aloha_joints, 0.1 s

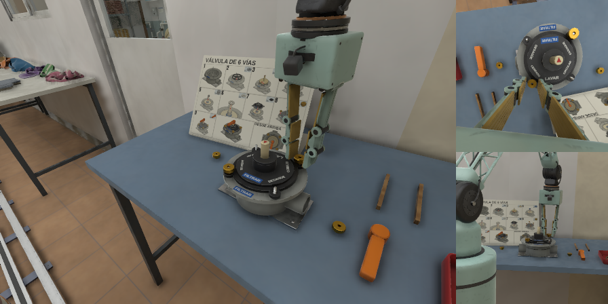R joints 27 41 106 0 33 167, 700 -345 123, 0 0 -100, 25 97 0, 35. Torso joints 157. Base. Camera 276 -490 406, 64 55 -54, 62 -78 -6
[0.477, 0.708, 1.851, 0.004, 0.583, 2.910, 0.20, 0.157, 0.000, 0.000, 0.000]

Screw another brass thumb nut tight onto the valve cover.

[0.476, 0.708, 1.851, 0.004, 0.583, 2.780, 0.20, 0.157, 0.000, 0.000, 0.000]
